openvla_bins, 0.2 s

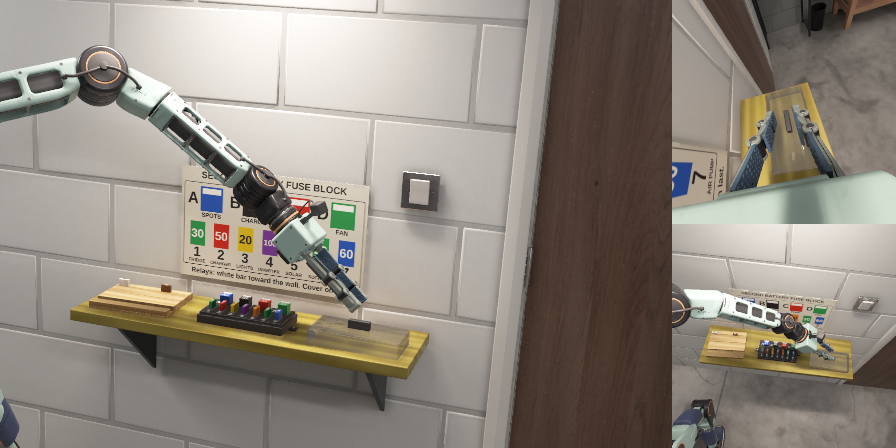R 32 139 1667, 67 75 -5, -30 21 -93, 30. Base. Camera 1355, 6 -97 -23

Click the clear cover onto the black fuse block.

130 138 129 128 130 128 55 128 128 128
